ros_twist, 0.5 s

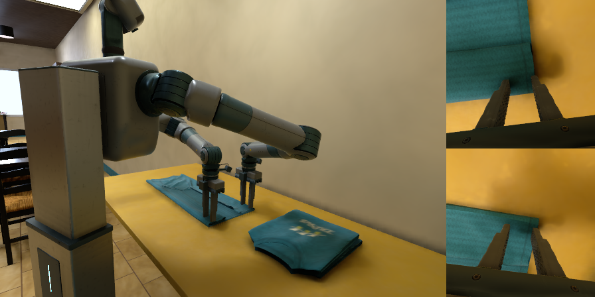R 528 -283 831, 0 0 -100, -34 -94 0, 39. L 321 -208 831, 0 1 -100, -34 -94 0, 39. Base. Camera -466 -711 1293, 85 49 -18, 50 -87 3

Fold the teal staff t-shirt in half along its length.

right_twist: {linear: {x: 0.000, y: 0.000, z: -0.027}, angular: {x: 0.00, y: 0.00, z: 0.00}}
right_gripper: {position: 0.039}
left_twist: {linear: {x: 0.001, y: 0.000, z: -0.026}, angular: {x: 0.00, y: 0.00, z: 0.00}}
left_gripper: {position: 0.039}
cmd_vel: {linear: {x: 0.000, y: 0.000}, angular: {z: 0.000}}
